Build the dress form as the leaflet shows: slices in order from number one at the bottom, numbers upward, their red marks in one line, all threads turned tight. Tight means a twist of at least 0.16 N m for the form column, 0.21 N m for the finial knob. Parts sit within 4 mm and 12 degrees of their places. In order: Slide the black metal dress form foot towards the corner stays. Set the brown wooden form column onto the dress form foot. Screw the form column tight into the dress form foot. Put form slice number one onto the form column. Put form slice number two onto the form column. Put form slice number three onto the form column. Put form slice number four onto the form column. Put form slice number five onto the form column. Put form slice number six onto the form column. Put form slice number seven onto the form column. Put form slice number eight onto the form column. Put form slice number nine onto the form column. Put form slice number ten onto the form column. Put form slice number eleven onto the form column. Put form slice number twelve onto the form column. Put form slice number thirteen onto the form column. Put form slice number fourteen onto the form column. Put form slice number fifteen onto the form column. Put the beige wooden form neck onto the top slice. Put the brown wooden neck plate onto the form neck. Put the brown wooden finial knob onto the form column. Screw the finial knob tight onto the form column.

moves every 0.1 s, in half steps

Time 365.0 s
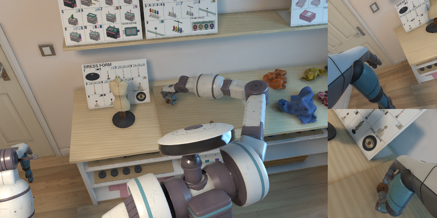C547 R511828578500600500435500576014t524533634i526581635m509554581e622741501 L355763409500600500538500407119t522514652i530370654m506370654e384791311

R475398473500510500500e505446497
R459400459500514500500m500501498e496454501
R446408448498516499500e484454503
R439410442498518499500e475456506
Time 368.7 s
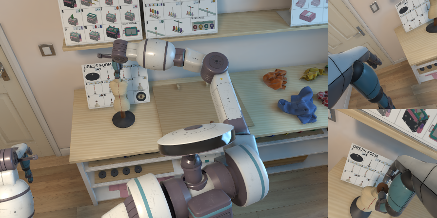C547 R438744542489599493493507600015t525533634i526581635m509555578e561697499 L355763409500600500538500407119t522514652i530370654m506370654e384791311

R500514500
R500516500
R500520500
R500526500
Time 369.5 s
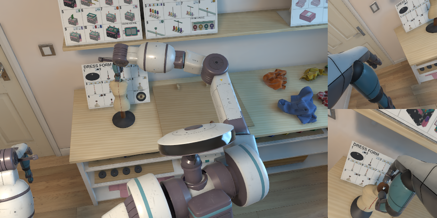C547 R438748542488599493493506600014t525534633i526581634m509555578e561700500 L355763409500600500538500407119t522514652i530370654m506370654e384791311

hold
R500502500t501506498i501494499
Rt500502499i500498499
Rt500499500i500500499
R500496500i500501500
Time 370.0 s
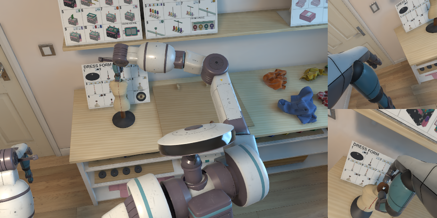C547 R438748542488599493493506600014t525534633i526581634m509555578e561700500 L355763409500600500538500407119t522514652i530370654m506370654e384791311

R500476500t500498500
R501452498i500501500e497474491
R501430498t500497500i500503499m500500501e496464486
R501424498t500494500i499507500m500499507e492468487
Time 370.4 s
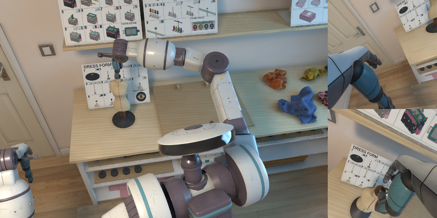C547 R438740542488599493493506600017t525532633i526583634m509555578e561696498 L355763409500600500538500407119t522514652i530370654m506370654e384791311

R500448500t499491502i498510502m500498509e492480491
Rt497490507i497510507m500498509e495492496
Rt497490512i497511512m500500507
Rt497490515i497511516m500501505
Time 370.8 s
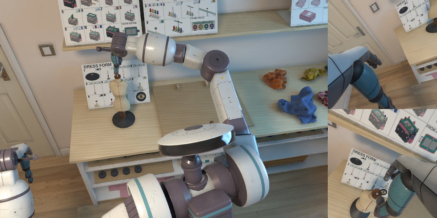C547 R438734542488599493493506600035t523520640i523596642m509553589e560693497 L355763409500600500538500407119t522514652i530370654m506370654e384791311

Rt499489513i499507512
Rt502490507i500509506m500501502
R501498498t502491503i500510502m500500501
R503498499t500490501i500512501
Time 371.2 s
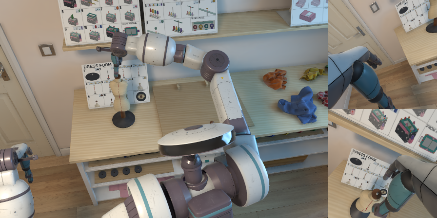C547 R438733542488599493493506600053t523508653i522608654m509554592e560693497 L355763409500600500538500407119t522514652i530370654m506370654e384791311

Rt499488500i500511500
Rt498488500i500506501
Rt499489499i500508499
Rt500491498i501509498
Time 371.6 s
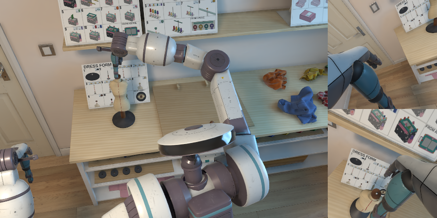C547 R439733542488599493493506600077t521491653i521623655m509554593e560693497 L355763409500600500538500407119t522514652i530370654m506370654e384791311

hold
Ri503507498m499501510
Ri507504500m498511535
Ri508503500m499545555
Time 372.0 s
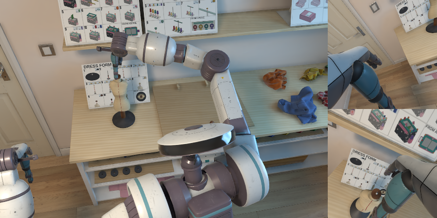C547 R439733542488599493493506600084t521486652i524628654m508554600e560693497 L355763409500600500538500407119t522514652i530370654m506370654e384791311

Ri508502500m501571547
Rm502563524
Rm502530503
Ri501499500m501511499
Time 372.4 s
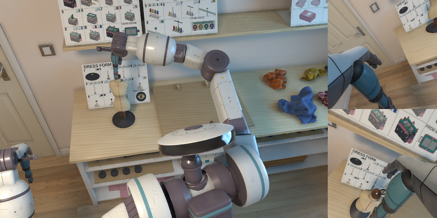C547 R439733542488599493493506600119t522486652i533630653m509626655e560693497 L355763409500600500538500407119t522514652i530370654m506370654e384791311

hold
R507504498t500507502i501498501m500496501
R537520498498496499500t500511502i500495501m500490501
R571540496496492499500t500513501i500492501m500488500
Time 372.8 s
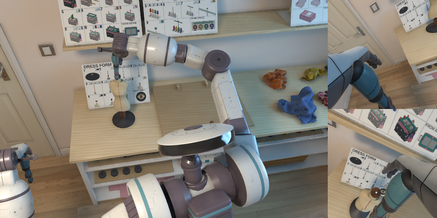C547 R441735541489599493492506599113t522492653i534627654m509624655e564694498 L355763409500600500538500407119t522514652i530370654m506370654e384791311

R601554496494488498500t500512500i500490500m500489500e609524522
R612560493492486497500t500510500i500491500m500489500e616528518
R614562492491484497500t499510500i500490500m500489500e620534513
R613566491489482494500t500510500i500490500m500489500e618542508
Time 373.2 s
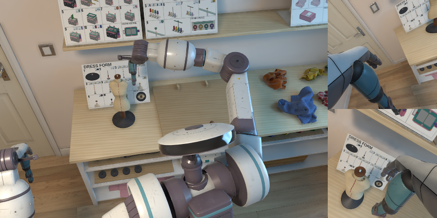C547 R463747540491599488483510598085t522506654i533614655m509609655e587700502 L356763409500600500538500407119t522514652i530370654m506370654e385792311

R612564493489478494500t500511500i500489500m500489500e611540502
R612564493487478494500t500510500i500490500m500489500
R612564493487478494500t500509500i500489500m500489500
R613562491488476492500t500508500i500489500m500495500
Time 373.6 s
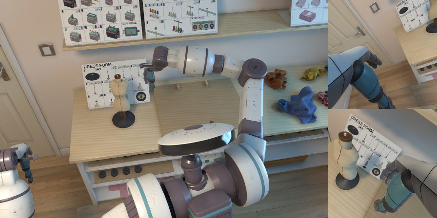C547 R487760538498598480469518593059t521519653i533600655m509595655e610709501 L355763409500600500538500407119t522514652i530370654m506370654e384792311

R613564491490476492500t500507500i500490500m500495500e597540480
R612562493490476492500t500501500i500499500e593532474
R613564491488476492500i500499500m500498500
R610564493489476490500t500501500i500498500
